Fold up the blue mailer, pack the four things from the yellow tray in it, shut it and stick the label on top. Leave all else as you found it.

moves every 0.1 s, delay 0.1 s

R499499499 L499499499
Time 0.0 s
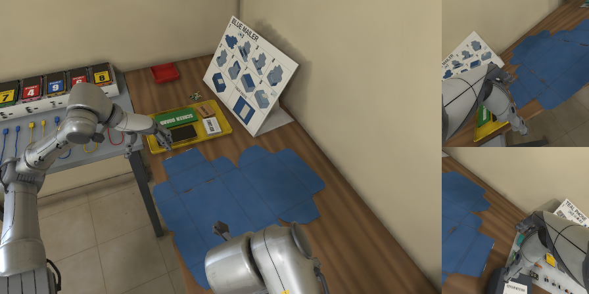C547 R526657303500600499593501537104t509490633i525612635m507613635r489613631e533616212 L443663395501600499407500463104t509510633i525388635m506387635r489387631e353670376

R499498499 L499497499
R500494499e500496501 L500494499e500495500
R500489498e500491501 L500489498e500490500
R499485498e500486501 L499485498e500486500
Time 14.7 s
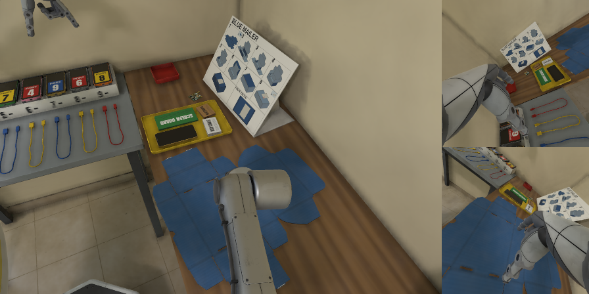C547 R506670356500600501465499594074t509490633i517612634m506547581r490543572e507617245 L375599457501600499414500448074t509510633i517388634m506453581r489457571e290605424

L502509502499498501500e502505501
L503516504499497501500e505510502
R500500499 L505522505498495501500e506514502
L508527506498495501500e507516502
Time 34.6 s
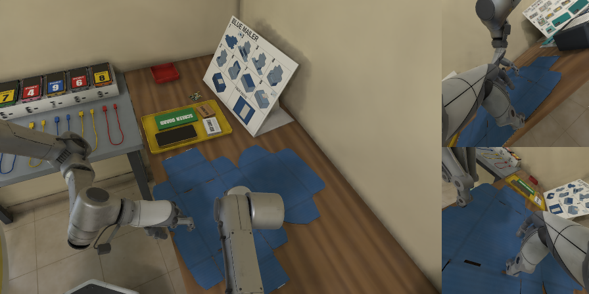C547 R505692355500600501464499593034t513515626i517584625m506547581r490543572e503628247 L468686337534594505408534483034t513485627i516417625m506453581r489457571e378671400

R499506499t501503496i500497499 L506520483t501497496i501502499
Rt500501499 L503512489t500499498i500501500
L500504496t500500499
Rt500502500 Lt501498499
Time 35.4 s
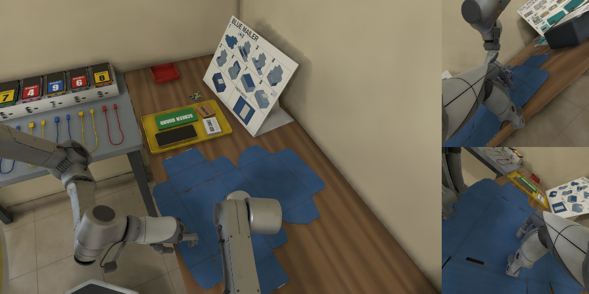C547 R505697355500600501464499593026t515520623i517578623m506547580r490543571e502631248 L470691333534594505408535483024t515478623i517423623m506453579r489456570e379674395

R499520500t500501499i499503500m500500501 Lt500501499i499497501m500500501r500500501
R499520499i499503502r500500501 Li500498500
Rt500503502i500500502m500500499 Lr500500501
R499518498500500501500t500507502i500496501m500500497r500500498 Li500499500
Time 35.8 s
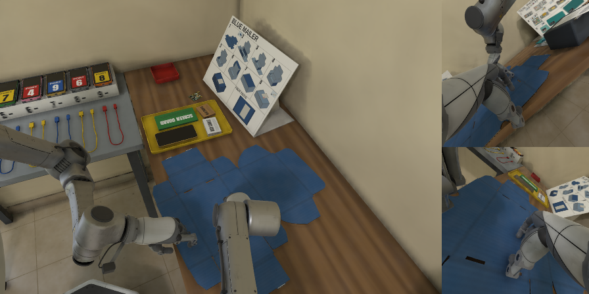C547 R505698355501600501464499593028t515518619i517578621m506547580r490543571e501631248 L470691332534594505408535483026t515479622i517420623m506453580r489456571e379673396

Rt501511501i501493500m500500496r500500497
Rt501511501i501492500r500500497
Rt501511501m500500497r500500497
Rt500510501i500498501m500500497r500500497 L501500501
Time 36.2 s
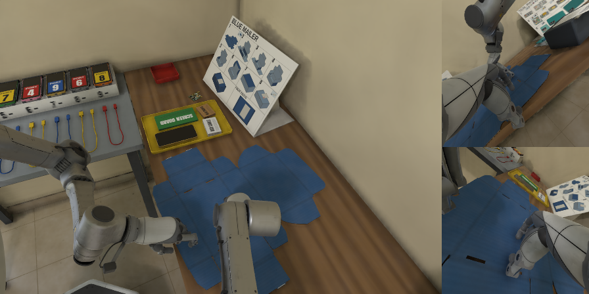C547 R505698355501600500465500593023t515520619i518571620m507547576r490543568e502631248 L470691332534594505408535483027t515479622i517420624m506453580r489456571e379673396

Rt500507502i499502502m500500497r500500497 L502500502
Rt500505503i499504503m500500497r500500497
Ri499505503m500500497r500501497
Rt500504503i499506503m500501498r500501499
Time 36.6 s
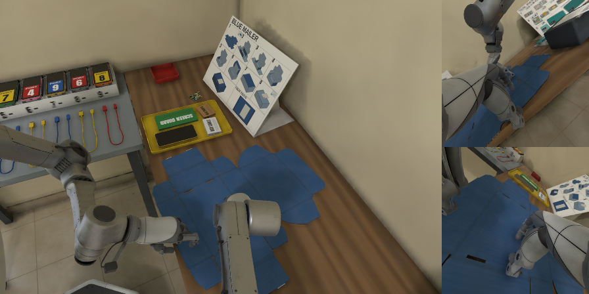C547 R505698355501600500464500593023t515520619i518571620m507547572r490544564e502631248 L470691333534594505408535483027t515479622i517420624m506453580r489456571e379673396

Rt500503503i499507503m500500501
Rt500502503m500500503r500500502 Li504506503
Ri499507503m500499504r500500503 Li505510499
Rm500500503r500500504 Li504513496
Ri499508503m500500503 Li503513495
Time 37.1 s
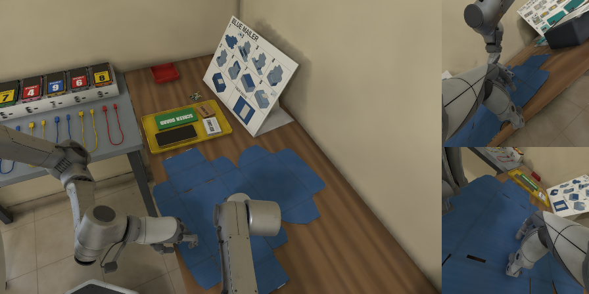C547 R505698355501600500464500593023t515521619i518572620m507547575r490544566e502631248 L470691333534594505408535483023t515479622i521427624m506453580r489456571e379673396

Rr500500502 Li502512494
Rt500501503m500500502 Li501512494
Rr500499501 Li500511493
Rm500500501r500499501 Li499510492
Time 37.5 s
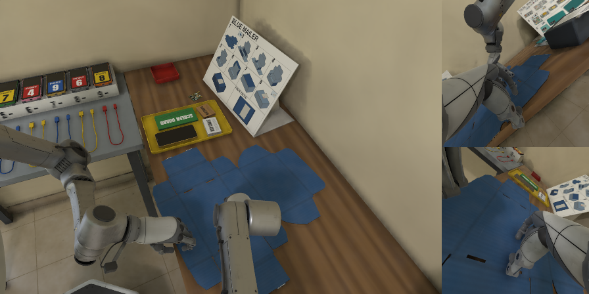C547 R505698355501600500464500593023t515520619i518572620m507547577r490544568e502631248 L470691333534594505408535483015t515479622i523443616m506453580r489456571e379673396

Ri498507503m500500501 Li499510492
Rr500500501 Li499509491
Li499508491
Li499507491
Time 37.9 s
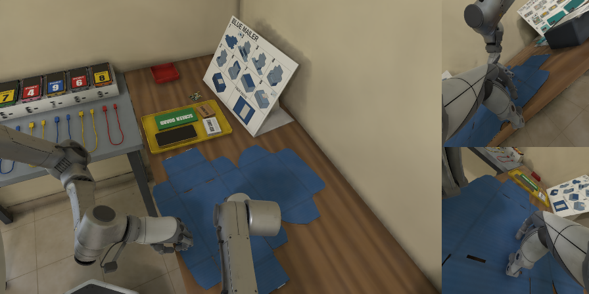C547 R505698355501600500464500593023t515520619i518572620m507547578r490543570e502631248 L470691333534594505408535483009t515479622i522455605m506453580r489456571e379673396

Li499507490
L500504502i499506490
L501511502i499505490
L502513503i499503492
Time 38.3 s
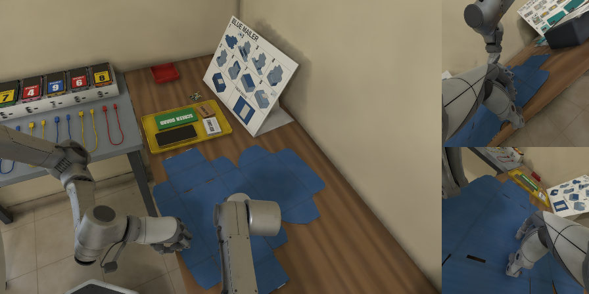C547 R505698355501600500464500593023t515520619i518572620m507547578r490544570e502631248 L470692333534594505408535483005t515479622i521464593m506453580r489456571e378674396

L503508504i500501494
L507503506i500499495
L512502509i500499496e506495506
L512503509i500498496e506494506
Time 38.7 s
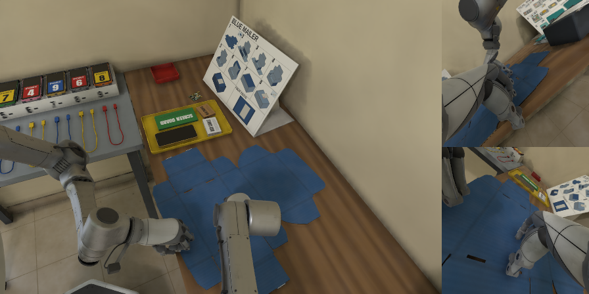C547 R505698355501600500464500593023t515520619i518572620m507547578r490544570e502631249 L472695334534594505408534483005t515480621i520465584m506453580r489456571e379673397

L508503507i500498496e503497504
R497518500 L505501506i501498496
L504497506i501498497
L504493506
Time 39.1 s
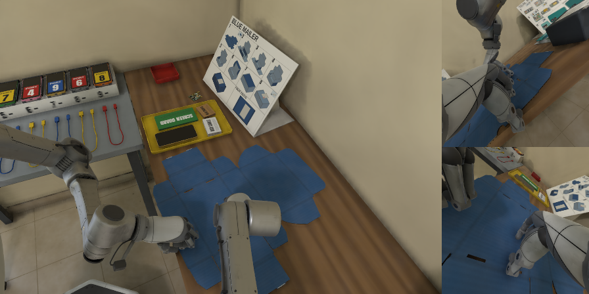C547 R505698355501600500464500593023t515521619i518573620m507547578r490544570e502631249 L474694335533594504408534482012t514485622i521463579m506453580r489456571e380672397

L504490505
L504487504
L505485504
L507484505
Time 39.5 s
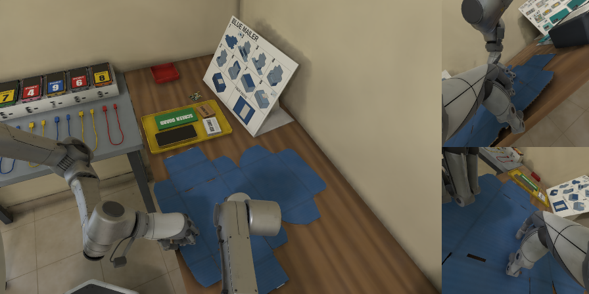C547 R506698355501600500464500593023t515521619i518573620m507547578r490544570e502631249 L475690335534594505408534482014t513488623i521462578m506453580r489456571e382672397

L509484506e512492506
L509485506
L509486507
L503491510
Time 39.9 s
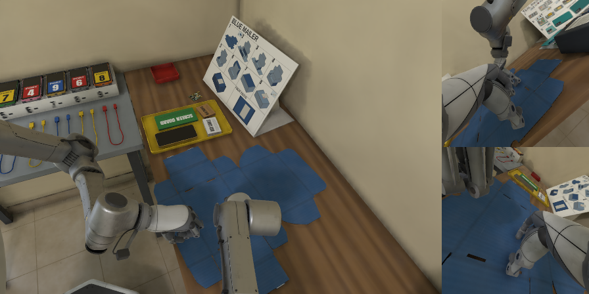C547 R506698355501600500464500593023t515521619i518573620m507547578r490544570e502631249 L479683338534594505408535483006t515479622i521462578m506453580r489456571e387669399

L490498516
L479507518e475499517
L474514515
L473519511
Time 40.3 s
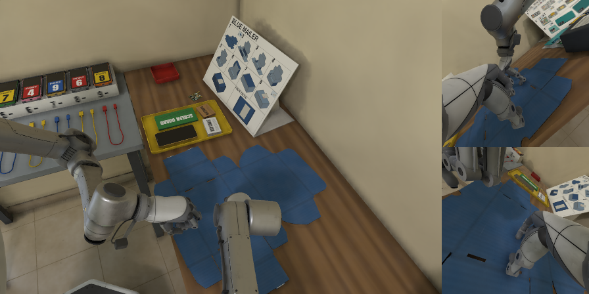C547 R506698355501600500464500593023t515521619i518573620m507547578r490544570e502631248 L474683343534594505408535483006t515479622i521462578m506453580r489456571e378668405

L473520509
L476520513
L480520520e469494515
L486516519
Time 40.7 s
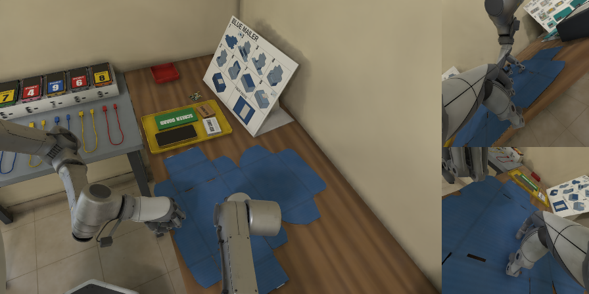C547 R506698355501600500464500593023t515521619i518573620m507547578r490544570e502631249 L463692348535594505408535483006t515479622i521462578m506453580r489456571e364668409

L494509511
hold
hold
hold
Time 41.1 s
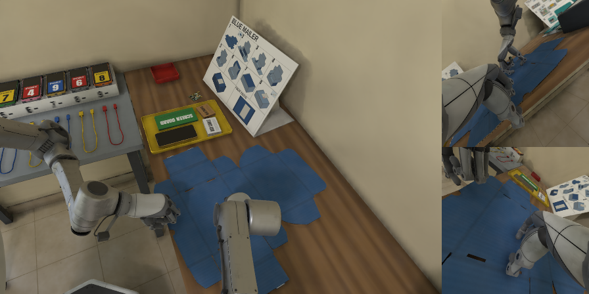C547 R506698355501600500464500593023t515521619i518573620m507547578r490544570e502631248 L460695352534594505408535483006t515479622i521462578m506453580r489456571e361667411

L506498490t501494500i502495519
L512495478500501500500t501497500i497464545
L516495472t500501500i497463540e528510480
L516495471i495470520e529509479
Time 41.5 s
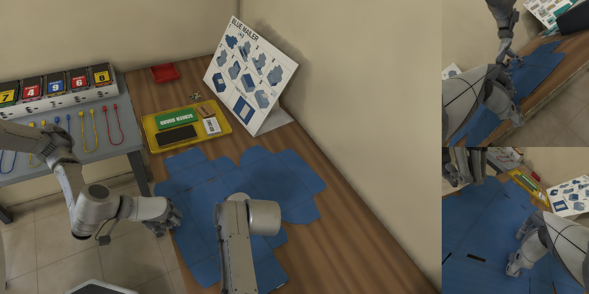C547 R505698355501600500464500593023t515521619i518573620m507547578r490544570e502631249 L463693346535594505408535484011t515476622i522445613m506453580r489456571e368670405

L516496472500501500500i496484504e527508478
L514495475e523506480
L509497485
hold
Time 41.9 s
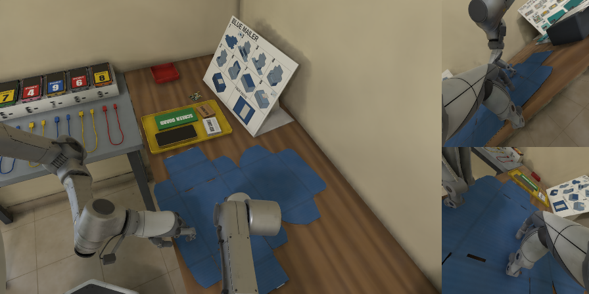C547 R505698355501600500464500593023t515521619i518573620m507547578r490544570e502631249 L469692336534594505408535484026t515479622i517421623m506453580r489456571e376673399

hold
hold
hold
hold
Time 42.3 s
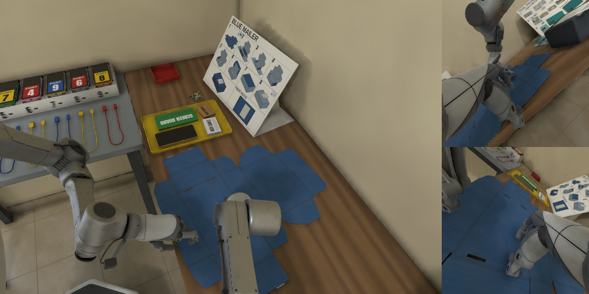C547 R506698355501600500464500593023t515521619i518573620m507547578r490544570e502631249 L470692334535594505408535484027t515479622i517419623m506453580r489456571e377673397

hold
hold
L500501501
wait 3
L500508501
L501513501
L503511502
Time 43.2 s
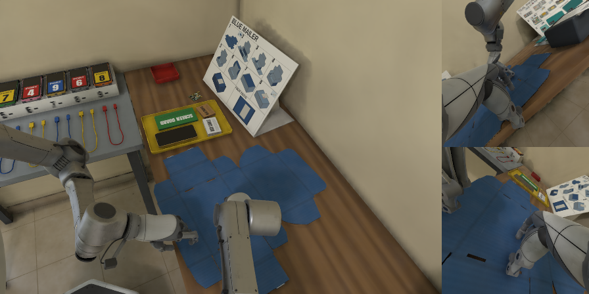C547 R506698355501600500464500593023t515521619i518573620m507547578r490544570e502631249 L470694334535594505408535484027t515479622i517419623m506453580r489456571e376674397

L506505504
L511503506
L515503509t500498501
L512503507
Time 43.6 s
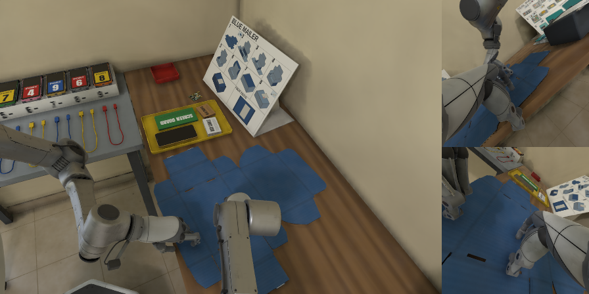C547 R506698355501600500464500593023t515521619i518573620m507547578r490544570e502631249 L472695335534594504407534484029t515481621i517419623m506453580r489456571e377673397

L507503506t501495502
L504500506t501492502e503497505
L504496506t502490502
L505493506t502488501
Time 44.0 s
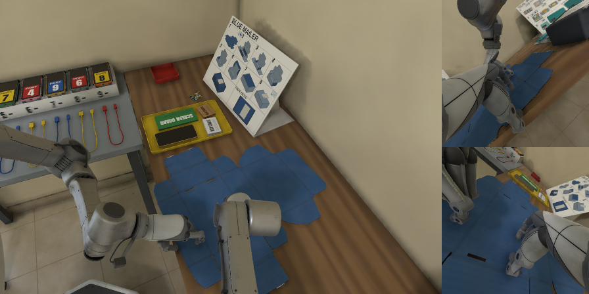C547 R506698355501600501464500593023t515521619i518574620m507547578r490544570e502631249 L474694336534594504407534484034t514486623i517419623m506453580r489456571e380672398

L505490505t502486499
L504487505t503483498
L505485505t503481497
L509484506t504480496
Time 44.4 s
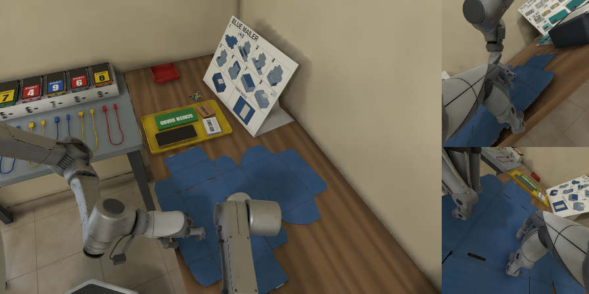C547 R506698355501600501464500593023t515521619i518574620m507547578r490544570e502631249 L474690336534594504407534484035t513487624i517419623m506453580r489456571e381672398

L512484508t504480496e512491507
L515486510t504478495
L515489512t504477496
L504496517t504477496
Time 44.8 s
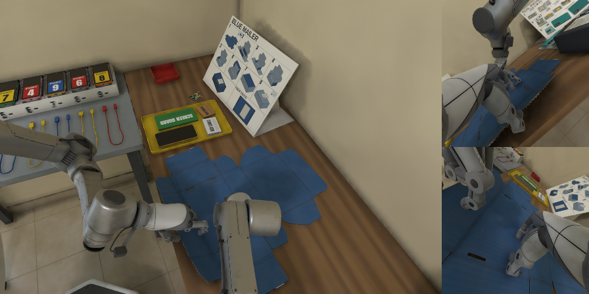C547 R506698355501600501464500593023t515521619i518574620m507547578r490544570e502631249 L477682338534594504407534484032t514484622i517419623m506453580r489456571e386668400

L490504520t504479497
L480513519t502489499e470500517
L473516513t498508503e467502513
L471518510t497515504e466503510
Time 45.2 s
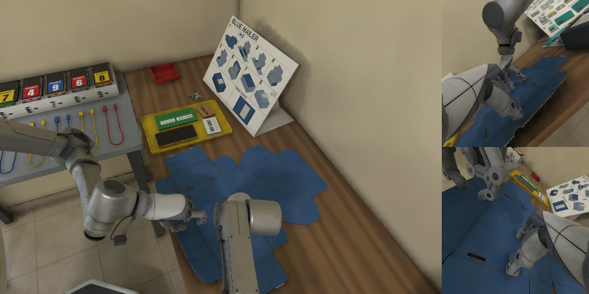C547 R506698355501600500464500593023t515521619i518574620m507547578r490544570e502631249 L473684345534594505408535484010t518462618i517419623m506453580r489456571e376668406

L473519510t497515503e466502509
L477521516e465498511
L482522520e468494513
L489515515
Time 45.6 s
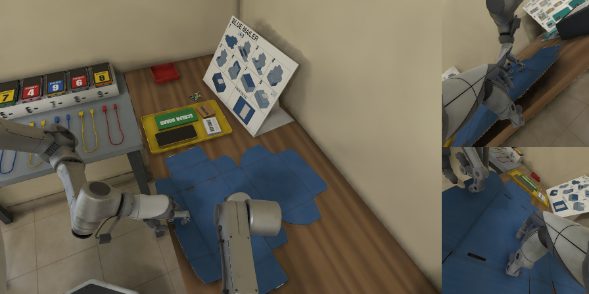C547 R506698355501600501464500593023t515521619i518574620m507547578r490544570e502631249 L462693350535594505408535484026t515478622i517419623m506453580r489456571e361668411

hold
hold
hold
Li500501501
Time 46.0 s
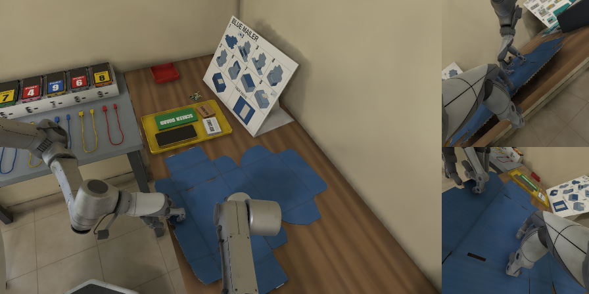C547 R506698355501600501464500593023t515521619i518574620m507547578r490544570e502631249 L460695353535594504408535484027t515479622i517419623m506453580r489456571e359667411

L501500501
L503501504500501500500
L506501507i500501500
L512501509
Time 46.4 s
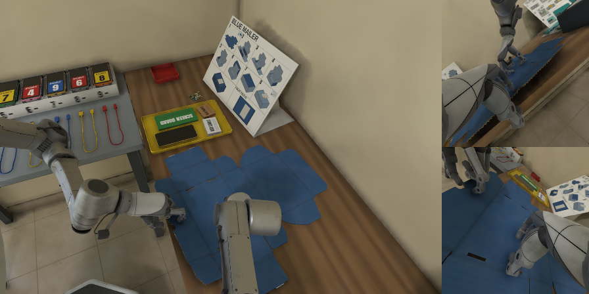C547 R506698355501600501464500593023t515521619i518574620m507547578r490544570e502631249 L461695354535594504408535485026t515479622i517420624m506453580r489456571e360666412

L517499510i500500499
L516498509
L513496509t502490500i500499500
L511491509t503483499
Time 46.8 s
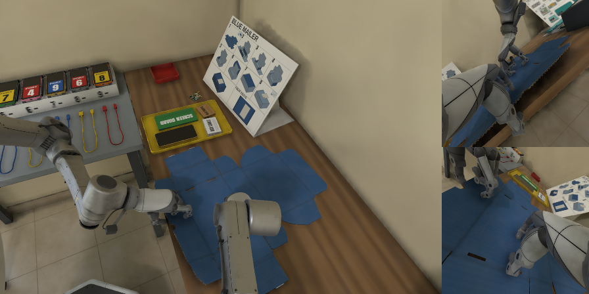C547 R506698355501600501464500593023t515522619i518574620m507547578r490544570e501631249 L465695356534594504407534484041t512493622i517420623m506453580r489456571e363665413

L512485510501501499500t504478499e512489511
L516478513t505472498
L520475517
L519479518t502489498
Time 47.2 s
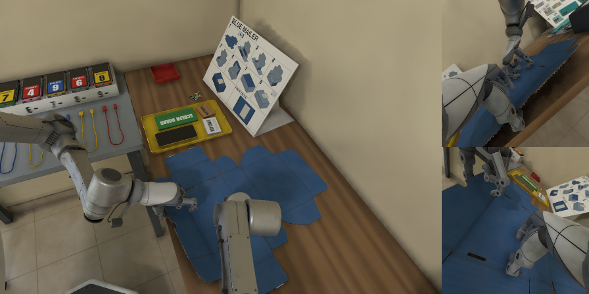C547 R506698355501600500464500593023t515521619i518574620m507547578r490544570e502631249 L470688360534594504407535485025t515477622i517420624m506453580r489456571e368661417

L521484521t501493498
L522490524t501494498e510483514
L522497526t501494498
L521506526t501495498
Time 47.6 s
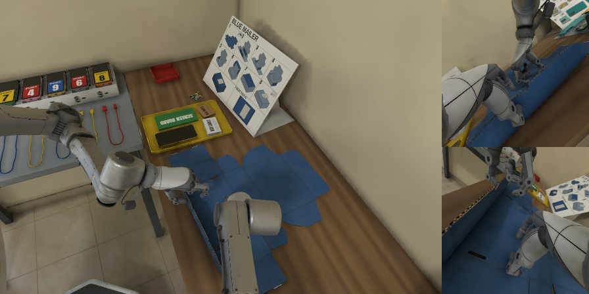C547 R506698356501600501464499593023t515522619i518575620m507547578r490544570e502631249 L478683368534594504407535485022t516475622i517420624m506453580r489456571e372654422

L519513523t501497499
L517518519t500499500
L513519514500501500500t500502501
L503507505500504500500t499502502
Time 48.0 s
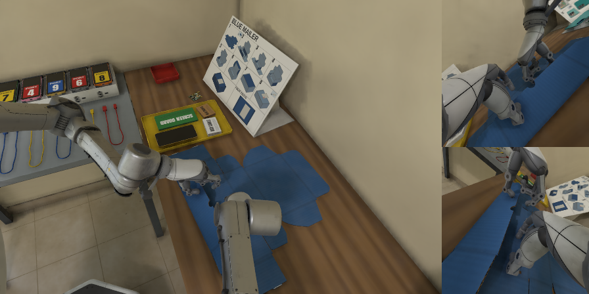C547 R506698356501600501464499593022t515523619i518576620m507547578r490544570e502631249 L485687376534594504407535486021t516473619i517420624m506453580r489456571e373653423

L493495498500508500500t499503503e494488512
L483488492500512499500t499505504e488482518
L475487488500515499500t499506503
L470492488500517500500t499505502
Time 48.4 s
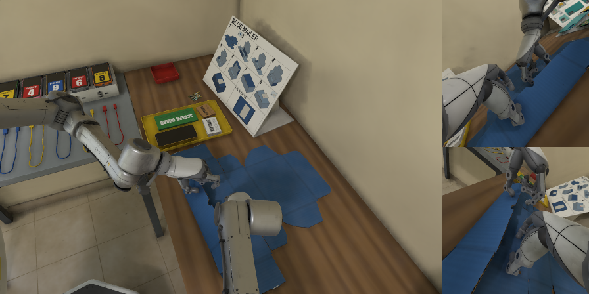C547 R506698356501600501464499593022t515523619i518576620m507547578r490544570e502632248 L481684374535594500406535498024t515476622i517419624m506453580r489456571e369647429

L469499490499517501500t499504501
L470505496499516501500
L473508501499514500500t500500499
L483506502499509500500
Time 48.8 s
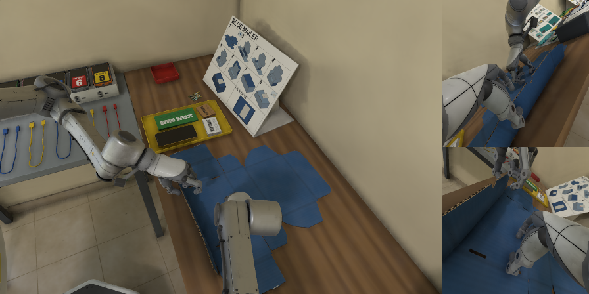C547 R506698356501600501464499593022t515523619i518576621m507547578r490544570e502632248 L468683371534594492408535519028t515480623i517419624m506453580r489456571e358640435

L493502501t500499499
hold
hold
L500501499
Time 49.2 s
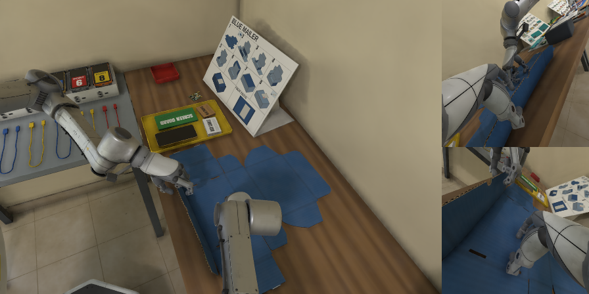C547 R506698356501600501464499593022t515523619i518576620m507547578r490544570e502632248 L465684371533594489409535524027t515479622i517419624m506453580r489456571e357638436

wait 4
L501501499
hold
hold
hold
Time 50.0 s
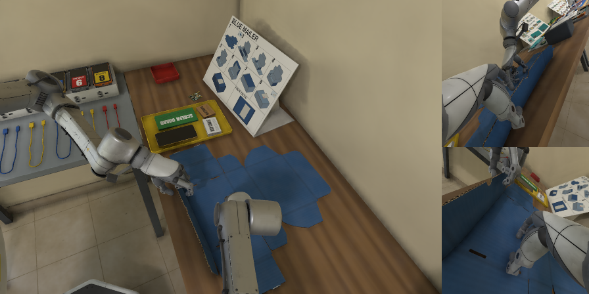C547 R506698356501600501464499593022t515523619i518576620m507547578r490544570e502632248 L465685371533594489409535524027t515479622i517419624m506453580r489456571e357638436

L496499510500503500500
L492499521500505500500
L490499529500506500500
L489500531500507500500
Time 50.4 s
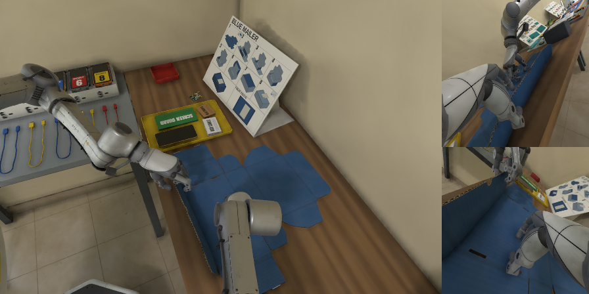C547 R506698356501600501464499593022t515523619i518576620m507547578r490544570e502632248 L463684378532594487411535529027t515479622i517419624m506453580r489456571e352631439

L490500530500506500500
L492500525500505500500
L499499517
L506497509500503501500
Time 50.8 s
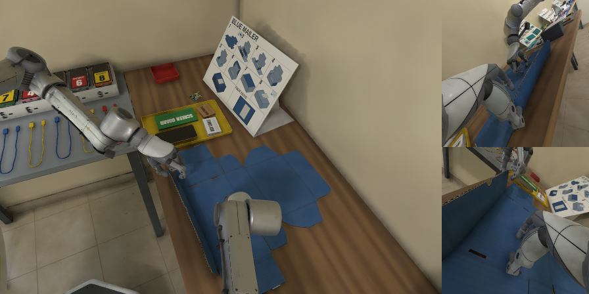C547 R506698356501600501464499593023t515523619i518576620m507547578r490544570e502632248 L459684388532594485414535536027t515479622i517419624m506453580r489456571e348622443

L515495505500507501500
L522492504500513500500
L526491500500516500500t500499500
L527491494500517501500
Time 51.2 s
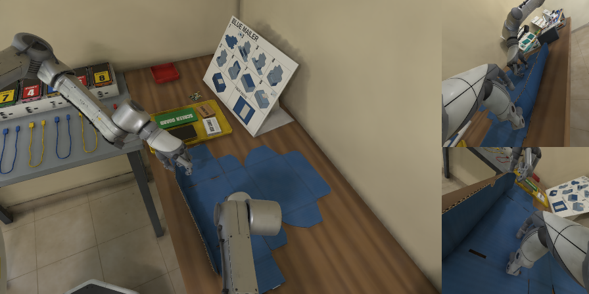C547 R506698356501600501464499593023t515523619i518576620m507547578r490544570e502632248 L467682390529594480420535549028t515481622i517419624m506453580r489456571e361610446

L524492486500517501500
L519493479500516500500t501497500
L512496473501516501500
L506499470501517501500
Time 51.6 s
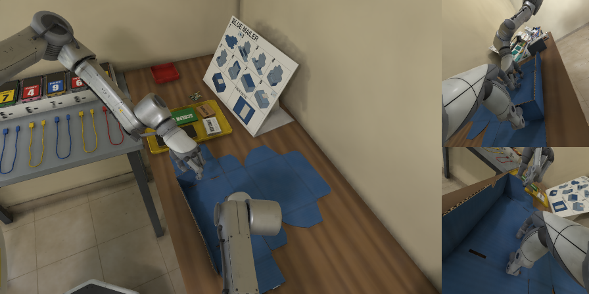C547 R506698356501600501464499593023t515523619i518576620m507547578r490544570e502631248 L474679382523594474434535567028t515480623i517419624m506453580r489456571e381596444

L500502468500517501500t501496499
L493505469500516501500
L489507474500511500500
L488508480500505500500
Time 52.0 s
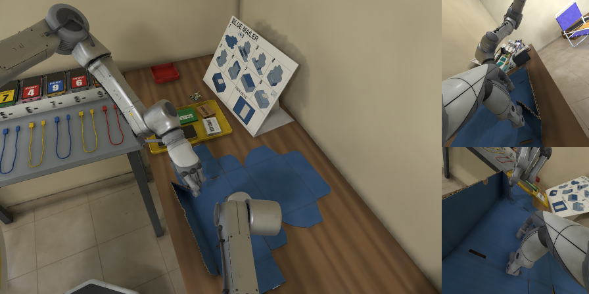C547 R506698356501600501464499593022t515523619i518576620m507547578r490544570e502631248 L472681370517594471450534580025t515478622i517419624m506453580r489456571e392593441

L492506488t500499500
L498501496
L505491505t500500501
L509482513t500501500
